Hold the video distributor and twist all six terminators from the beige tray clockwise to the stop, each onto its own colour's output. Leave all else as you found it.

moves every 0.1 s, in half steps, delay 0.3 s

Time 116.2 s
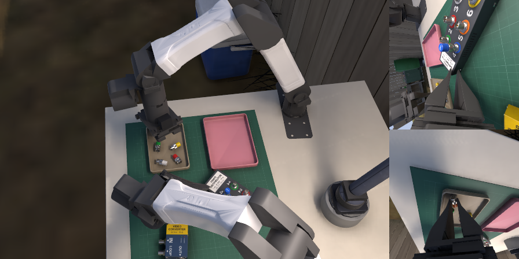C556 R479721396512597480584501554013 L511717357534564569467577445013

R500506500501498498510
hold
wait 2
R500502500500500500500
R500488500505510499500
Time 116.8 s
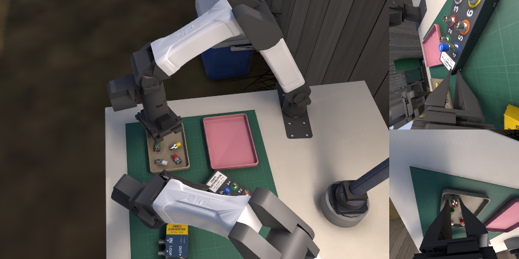C556 R479722396512597481584500554023 L511717357534564569467577445013

R503472499511522497500
R499464502520550498500
R500468500528574500500
R501476498533588503500
R503482499534594506500
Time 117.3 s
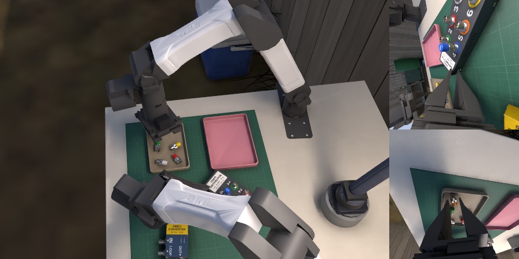C556 R479719397512598483588498547023 L511717357534564569467577445013

R502488501531596511500
R502490501528594516500
R501492498525594521500
R502496497522594526500
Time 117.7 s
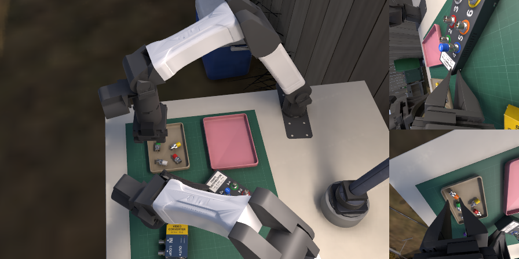C556 R479714397504600499600495491023 L511717357534564569467577445013

R501498498519592532500
R500498500517594535500
R501500498514592540500
R501502498512590544500
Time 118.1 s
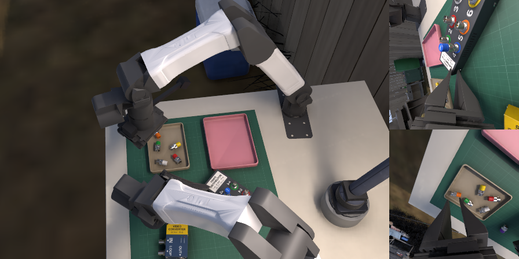C556 R479712397494598518567518428023 L511717357534564569467577445013

R501500498507586548500
R498498499504586553500
R499496497501584558500
R499498497499580562500
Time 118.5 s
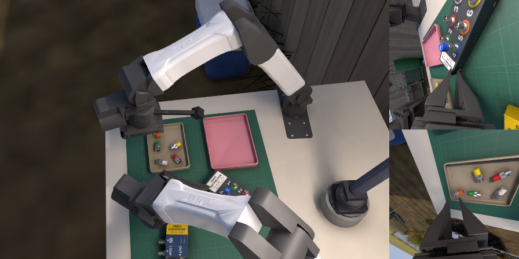C556 R479712397485593533513535407023 L511717357534564569467577445013

R498502499497574561500
R498506499495566557500
R498510499495548545500
R500510500496532530500
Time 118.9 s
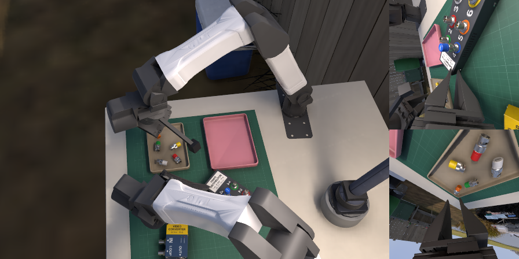C556 R479712396474585546448528420023 L511717357534564569467577445013

R500506500497516517500
hold
hold
R498496499
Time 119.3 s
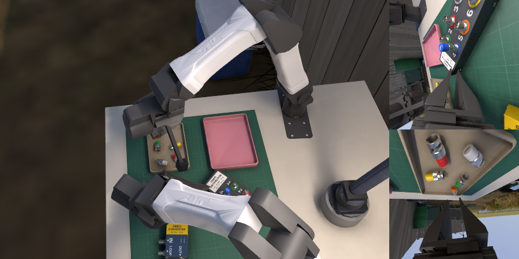C556 R479715396467577555417505444023 L511717357534564569467577445013

R498496499
R498502496
R495512497
R494522499501500503500
R497530498
R499530502
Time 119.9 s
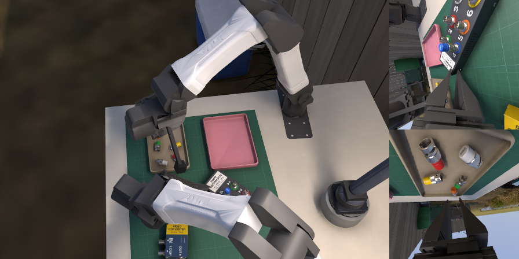C556 R479716396467577555416502446023 L511717357534564569467577445013

R503526499
R502516501
hold
hold
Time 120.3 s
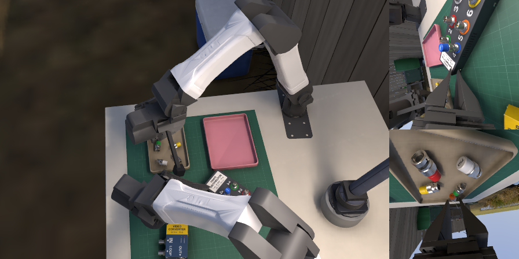C556 R478720396466576555416501446023 L511717357534564569467577445013

R500506500500500500486
hold
hold
R501506498500500500495
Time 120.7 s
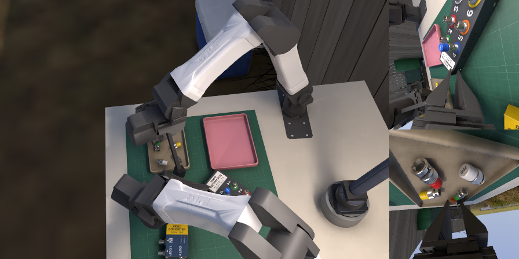C556 R479721396466576555416501446023 L511717357534564569467577445013

R500506500500500500495
hold
hold
hold
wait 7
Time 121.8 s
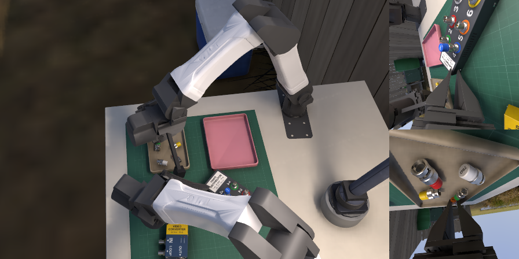C556 R478721396466576555416501446012 L511717357534564569467577445013

hold
hold
hold
hold
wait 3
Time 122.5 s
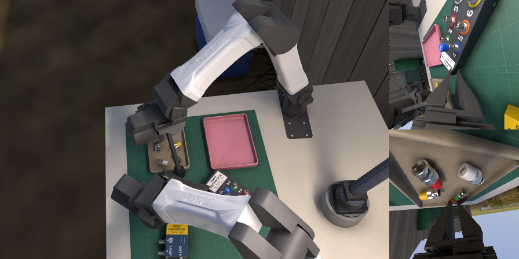C556 R478721396466576555416501446012 L511717357534564569467577445013

hold
hold
hold
hold
hold
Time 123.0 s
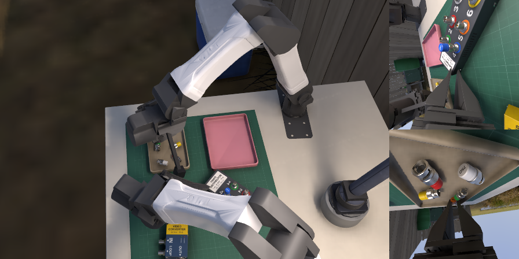C556 R478721396466576555416501446012 L511717357534564569467577445013

hold
hold
hold
hold
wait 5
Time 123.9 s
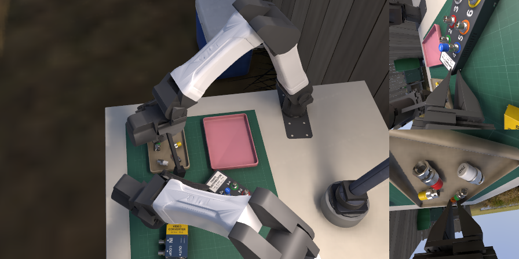C556 R478721396466576555416501446012 L511717357534564569467577445013

R501492498502488497500
R503480499504472493500
R505470499508450486500
R509466492513428477500
R513466489519418474500
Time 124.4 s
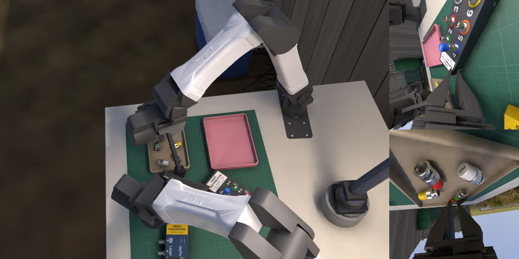C556 R479721396465576554417502444012 L511717357534564569467577445013

R518470485522412474500
R524474479524412475500
R527476477527412477500
R529478473529414478500
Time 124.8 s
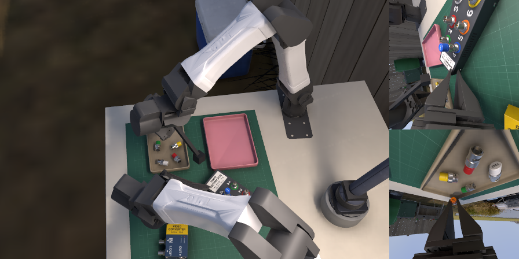C556 R481715395455578544450519415012 L511717357534564569467577445013

R533478471531414479500
R536478465532414481500
R540478463533414482500
R543480458535414483500
